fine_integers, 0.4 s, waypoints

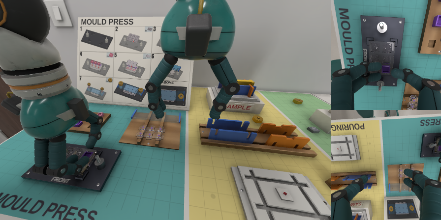R 366 -92 118, 0 0 -100, 34 94 0, 79, tips 0 -49 145, 12 47 147, -12 47 147. L 380 110 22, 1 1 -100, 94 -35 1, 18, tips 0 19 129, 12 -16 131, -12 -16 131. Base. Head -12 34. Camera 195 -18 241, 81 -17 -57, -20 -98 0
36573,-9224,11796,5409,30942,9,7913,0,-4875,14549,1152,4749,14677,-1151,4747,14683,38032,10965,2246,25758,17969,204,1821,0,1890,12892,1151,-1636,13093,-1152,-1646,13079,0,0,0,-2017,6012

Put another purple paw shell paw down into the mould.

36570,-9226,11795,5410,30942,8,7948,0,-4876,14543,1152,4787,14676,-1151,4784,14682,38030,10963,2549,25759,17968,201,2205,0,2028,12896,1151,-1857,13093,-1152,-1871,13081,-14,2,-2,-2012,6011
